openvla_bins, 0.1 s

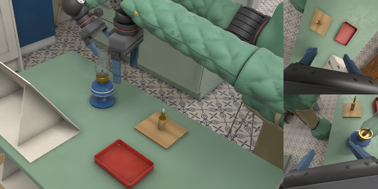R -127 -167 1262, 58 77 27, -36 54 -76, 110. L -45 -67 926, -5 80 59, -45 51 -73, 85. Camera 761, 6 -80 -59

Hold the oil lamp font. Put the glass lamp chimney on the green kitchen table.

127 131 128 122 142 127 255 123 121 137 127 139 136 190
